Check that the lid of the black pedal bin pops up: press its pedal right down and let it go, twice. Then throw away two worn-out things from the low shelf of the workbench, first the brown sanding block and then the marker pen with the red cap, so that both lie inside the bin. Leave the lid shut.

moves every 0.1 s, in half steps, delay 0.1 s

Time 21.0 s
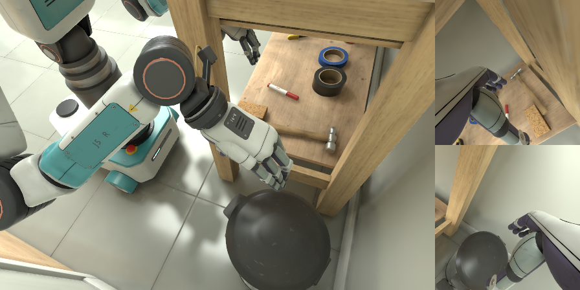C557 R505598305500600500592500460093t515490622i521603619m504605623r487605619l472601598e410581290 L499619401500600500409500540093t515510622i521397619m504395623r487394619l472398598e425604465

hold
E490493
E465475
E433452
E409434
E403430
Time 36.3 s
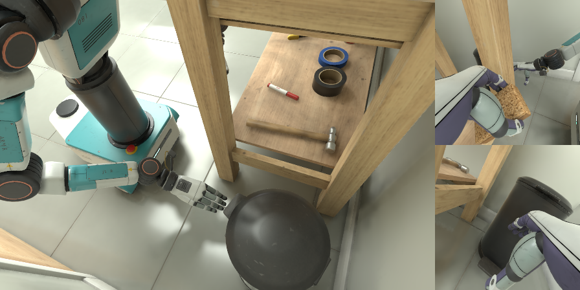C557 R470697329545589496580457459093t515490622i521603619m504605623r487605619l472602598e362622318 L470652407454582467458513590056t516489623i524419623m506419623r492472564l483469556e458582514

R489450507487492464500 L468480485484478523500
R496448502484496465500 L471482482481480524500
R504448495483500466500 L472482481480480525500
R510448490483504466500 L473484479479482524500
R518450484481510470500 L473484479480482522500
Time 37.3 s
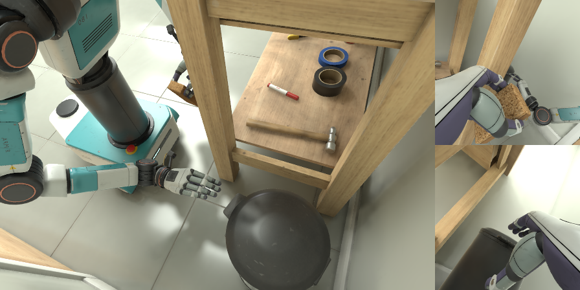C557 R476669322584544467539410479093t515490622i521603619m504605623r487605619l472602598e365623317 L454641396446537425422512562056t516489623i524419623m506419623r492472564l483469556e421593507

R533460475483518476500 L472486478480482522500
R529466477485516480500 L472486478480482522500
R522474482488512486500 L475486480481484521500
R516480487491510488500 L478488483484486518500
R508488493 L481490485486490514500
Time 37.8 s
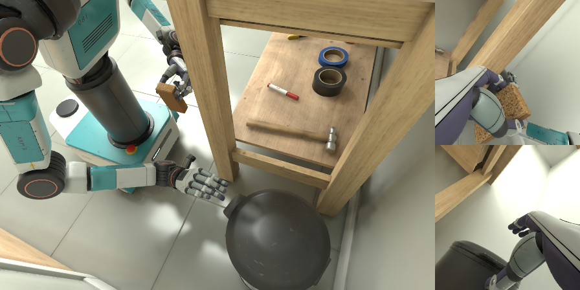C557 R485658315583521449517402489093t515490622i521603619m504605623r487605619l472602598e375629322 L446636389454511412411504546056t516489623i524419623m506419623r492472564l483469556e401596496

L486492489491492511500
L494496495495496506500
hold
L500500500
hold
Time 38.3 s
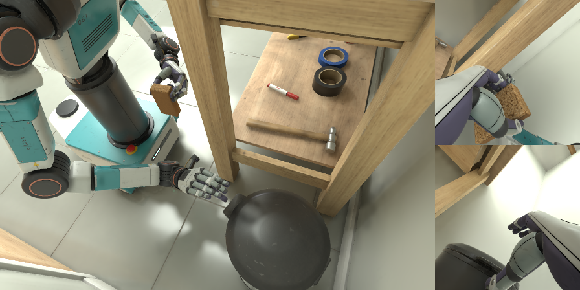C557 R486656314583517446514402490093t515490622i521603619m504605623r487605619l472602598e376629322 L444634387460500409409500540056t516489623i524419623m506419623r492472564l483469556e394596491

hold
hold
hold
L499500502
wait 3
R517498485
R532496472
R532488472
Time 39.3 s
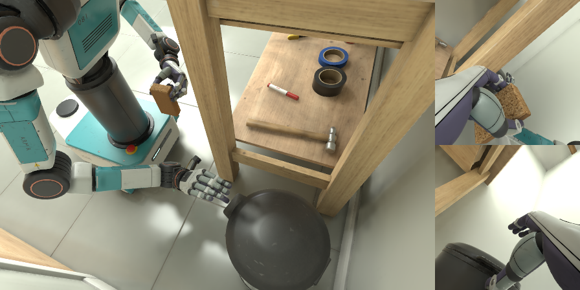C557 R488656312583517446514402490093t515490622i521603619m504605623r487605619l472602598e377630322 L444634387459500409409500541056t516489623i524419623m506419623r492472564l483469556e394596491

R525478479
R516460487e493496492
R508442493e479492494
R505424494
R509412492498500499500
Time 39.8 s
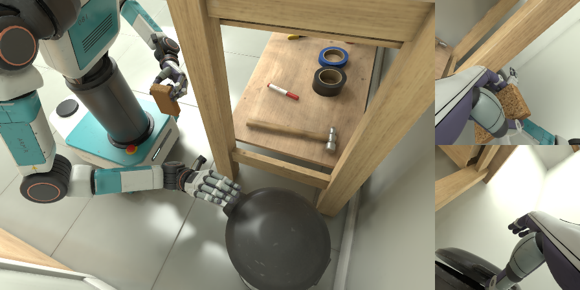C557 R493646308582518446515402490093t515489622i521603619m504605623r487605619l472602598e378629319 L444634387459500409409500541056t516489623i524419623m506419623r492472564l483469556e394596491

R516408487
R519410482t500502501
R526412477t500503501
R531414474
R535418469t499504501 Li497523497m500524494
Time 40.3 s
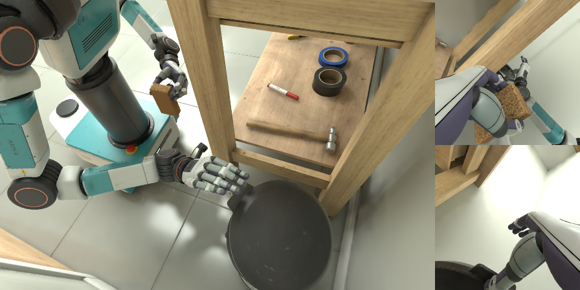C557 R498622303582517446514402490093t515488622i521603619m504605623r487605619l472602598e375626315 L444634387459500409409500541056t516489623i524419623m506419623r492472564l483469556e394596491

R540422465t499505501
R547428460
R549432457
R552438454
R557444451t500503500
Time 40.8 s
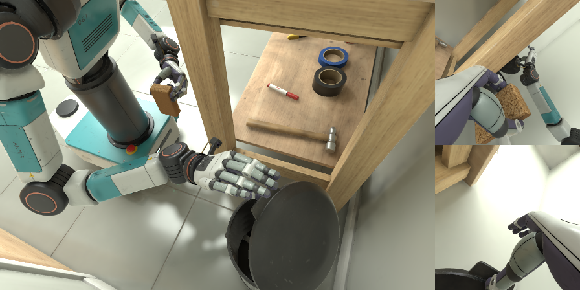C557 R511602292583517446514401490093t515490622i521603619m504605623r487605619l472602598e385628311 L444634387459500409409500541056t516489623i523419623m506419623r492472564l483469556e394596491

R559452447
R561456446
R565464444
R566470442
R562480447t499500500
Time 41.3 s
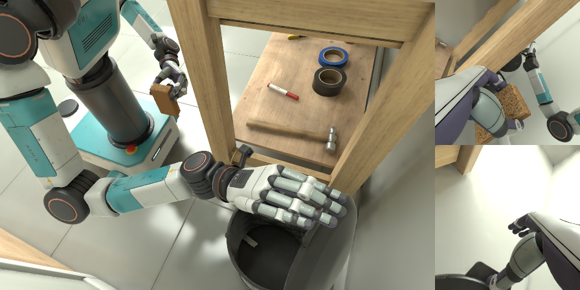C557 R528590277583517446514401491093t515493622i521603619m504605623r487605619l472602598e403626305 L444634387460500409409500540056t516489623i523419623m506419623r492472564l483469556e394596491

R556486452t499499500 Lt504458485i499523497
R544490461
R531494474t500498500
R516496487
hold
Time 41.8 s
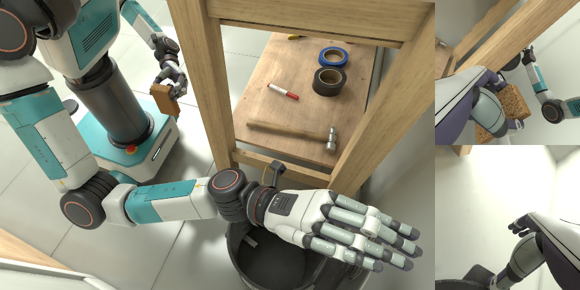C557 R540587267583517446514401490093t514491622i521603619m504605623r487605619l472602598e417622300 L444634387460500409409500540056t516489623i524419623m507418623r492472564l483469556e394596491

R500498500
hold
R498500503502500501500t500502500i500499501m500498500r500498500l500499501
R482500516508498503500t500505500i500496501m500495500r500495500l500497502
R464498530515496504500t500509500i500492502m500492500r500492500l500494503
R444498542522494505500t500505500i500492502m500495500r500496500l500497502e445510502
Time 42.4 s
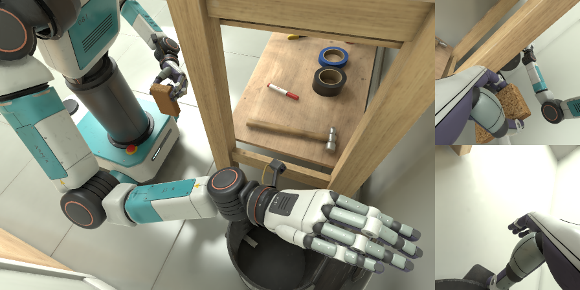C557 R539587268583519447515402488093t515492622i521602619m504603623r488603620l472600599e416623301 L444634387459500409409500541056t516489623i524419623m507418623r492472564l483469556e394596491

R432500554525492507500t500504500m500495500r500496500l500497501e430502488
R423504562528490509500t500503500i500497501m500496500r500496500l500497501e423496485
R419510564533488510500e419492487
R416516561534486509500e413486490
R417522557532484508500e408482494 Le503498505
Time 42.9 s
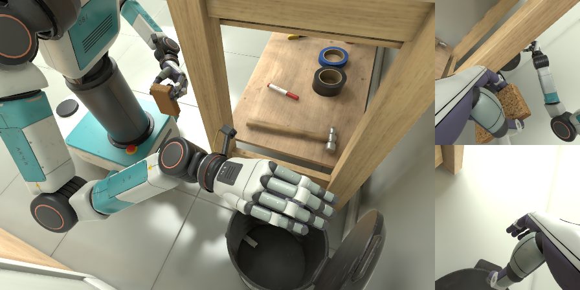C557 R520589283584537461524409466080t515500622i521594622m504595623r488595620l472594602e397623299 L444634387459500409409500541056t516489623i524419623m507418623r492472564l483469556e394596492

R416530551532482508500e402478499
R417538547531480506500e394472503
R420546544529478505500e387464511
R419552541529476505500e386458522
R422556538528476504500e389456535
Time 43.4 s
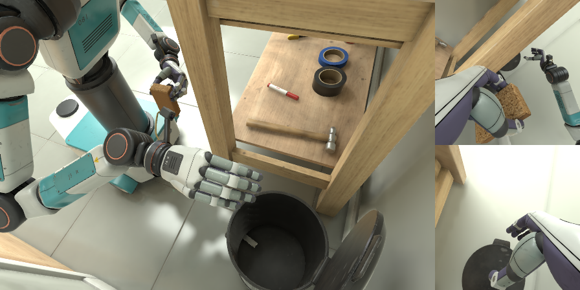C557 R498599299586550490538424447078t515501622i521594622m504595623r488594620l472594602e370616300 L444634387459500409409500541056t516489623i524419623m507418623r492472564l483469556e395596492

R423558536528476504500e397454546
R423558536529476502500e406456558
R423560536529476502500
R424562535528474504500
R424562535526474503500
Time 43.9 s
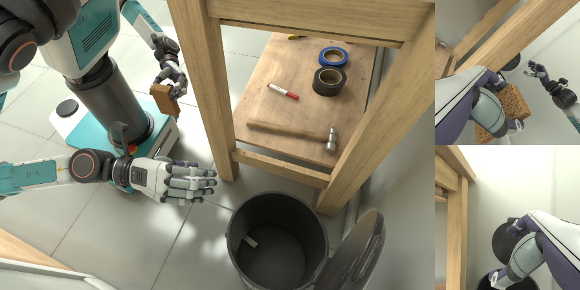C557 R476615310583551524554441439078t515501622i521594622m504594623r488594620l472594602e342604314 L444634387459500409409500541056t516489623i524419623m507418623r492472564l483469556e395596492

R425560537526474503500
R426560539528474504500
R428558540528474504500
R431556542529476502500
R439552551529476502500e488486509
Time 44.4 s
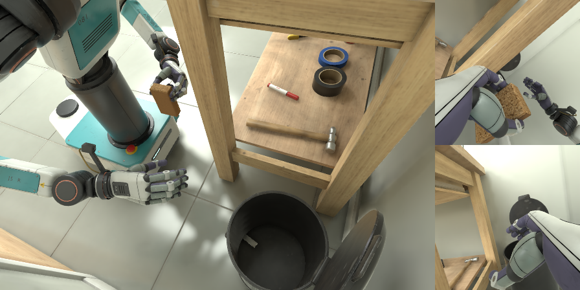C557 R455631322571543555570459442078t515501622i521594622m504594623r488594620l472594602e330595326 L444634387459500409409500541056t516489623i524419623m507418623r492472564l483469556e395596492

R447546560529476505500e495492503
R457540571531478506500e499494492
R464534578532480505500e503500490
R473526589532482505500e507508495
R481520595531482506500e509514502
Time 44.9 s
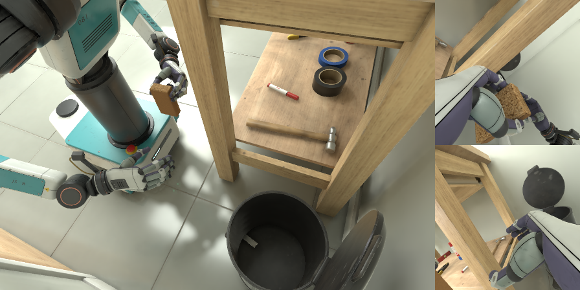C557 R441643340556526578582478448078t515501622i521594622m504594623r488594620l472594602e329593327 L444634387459500409409500541056t516489623i524419623m507418623r492472564l483469556e395596492

R488518600532482508500
R492516601531484506500
R502512598525488504500
R509508591518490504500
R515506575510494503500
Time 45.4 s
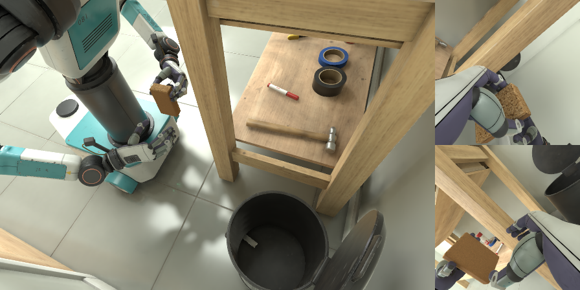C557 R438647368543504590590496457078t515501622i521594622m504594623r488594620l472594602e332599329 L444634387459500409409500541056t516489623i524419623m507418623r492472564l483469556e395596492

R519502560
R518500548502498501500e509518525
R516498535
R509500517
hold
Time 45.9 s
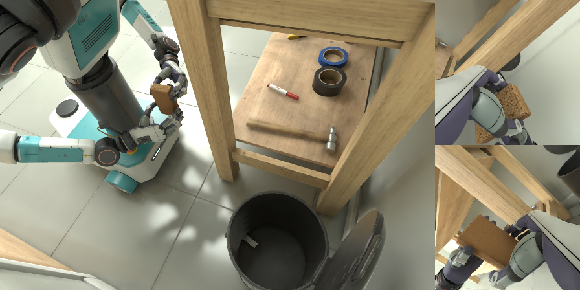C557 R442647384540499591591500460078t515501622i521594622m504594623r488594620l472594602e336605335 L444634387459500409409500541056t516489623i524419623m507418623r492472564l483469556e395596492

hold
hold
Rt500503500i500490501m500497500r500497500l500504498
Rt500506500i500487501m500493500r500494500l500502500
Rt500509500i500490501m500490500r500491500l501499501
R499498502t500511500i500498500m500489500r500489500
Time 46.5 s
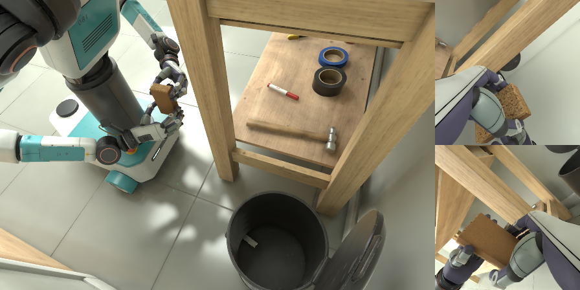C557 R442648384540499591591500460071t515503622i521586623m504592623r488592620l471596601e336605335 L444634387459500409409500541056t516489623i524419623m507419623r492472564l483469556e395596492

Rt500509500m499489500r500489500l501495502 Lt503459485i498522497m498523494
Rt500504500m499495500r500496500l500493503
Rt500504500i500493501m500499500r500500499l500491503 Lt502460485m499522494
Rt501523497i499484500m501494499r500498500l500490503 Lt501460485
Rt502539490i499476498m501489498r500495500l500492502 Li499523497m500523494
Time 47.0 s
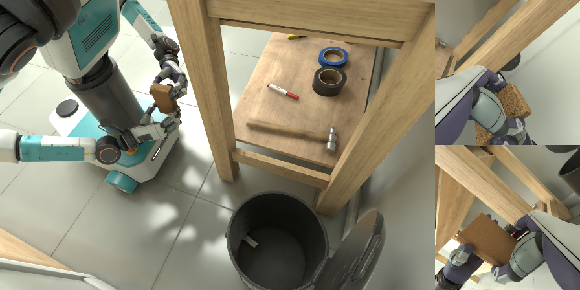C557 R442647384540499592592500460059t515509622i521584623m504583623r487583620l472588605e336605335 L443634387459500409409500541056t518489623i524418623m505419623r492472564l483469556e395596492

R500500500t503542487i499474497m500487497r500494500
Rt503544486i500472496m500485497l500497501 Lt500459485
Rt503544485r501494499l500496501 L498498499
hold
hold
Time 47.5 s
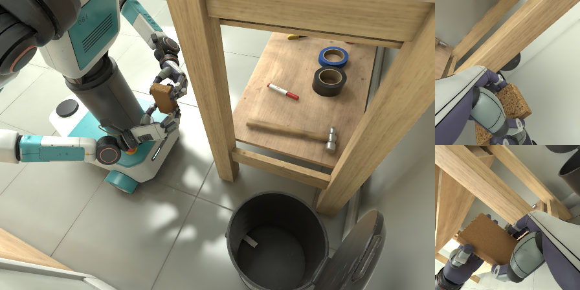C557 R442647384540499592592500460056t515511623i521582623m504582623r487582620l472579607e336605335 L443634387459500409409500541056t518489623i524418623m506419623r492472564l483469556e395595492

Lt500460485
L500498500t499478496i499512500m500512498
R500496500 L500496500t501500500i499500500m500501500r500501500
Lt500501500i500499500m500499500r500501500
Lr500499500
Lt500499500i501499500m500499500r500499500
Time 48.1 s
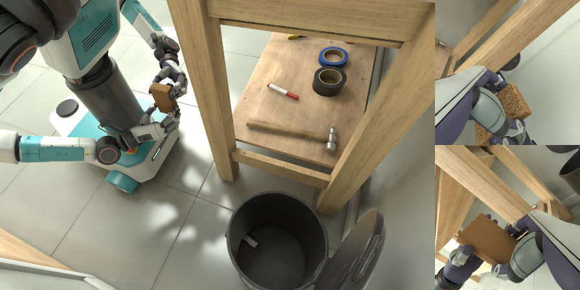C557 R442647384540499592592500460056t515511623i522582623m504582623r488582619l472577607e336605335 L443634387459500409409500541059t518491623i524416623m506417624r493472564l483469556e395595492

Lt501500500m500499500
R496500489 L504500511t500504500i500495500m500495500l500500501
R486502469 L514502531t499507499i500492499m500492499r499500503l499500502
R481502444496502499500 L525504545501502496500t498505499i499493499m500494499r499499509l499500508
R479502423492506501500 L533504552503506492500t498501499i499498499l500501508
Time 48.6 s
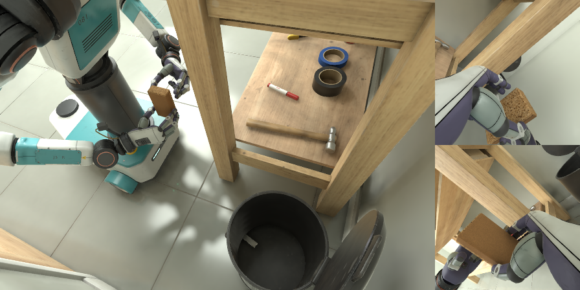C557 R440647379541500591591500459056t515511623i522582623m504582623r488582619l472577607e335604334 L445634391459500409409500541071t517496623i524410623m506411623r492471566l482469558e395594493

R487500410487512500500 L537506547504510488500i500501500r499498509l500499508
R496500405480516500500e482474501 L537508534506514482500t499498500m500501500r500499503l500499504e553506529
R507500404474520497500e486482512 L538510523507518478500r500499503l500499503
R516500408471522498500 L542512518509520476500r500499502l500499502
R525500413470524499500 L543512516510522475500l500499502
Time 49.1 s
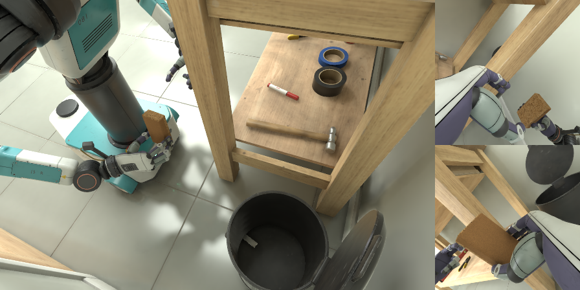C557 R440648354553516584585490448056t515511623i522582623m504582623r488582619l472577607e331597330 L456637401449513415416512552071t515495622i524410622m506410623r492470576l482469567e407595501

R536500419469522501500 L542512518511522473500l500499503
R548498423468520502500 L542512518509522472500
R559496429469520504500 L543512516509522472500
R569494435468520505500 L543512516511522473500
R578494439467518507500t503543485i498474496m501486497r500494500 L540512517511522473500l500500501
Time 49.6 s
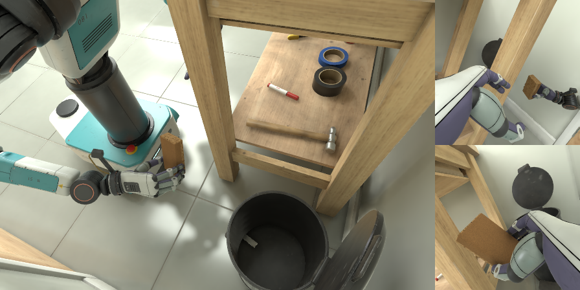C557 R453649332566539564574475438056t515511623i522582623m504582623r488582619l472577607e332599330 L467641407438535429434525570070t515495622i524410622m506410623r491469578l482468570e425598505

R583494440468516508500 L540512517509522472500
R584492442468516508500 L542512515509522472500
R586492443468518508500 L542512515511522473500e565496505
R587494444467518507500t502541486 L540514517511522473500e562494503
R587494444465516508500e576528433 L540514517510522475500e555496498
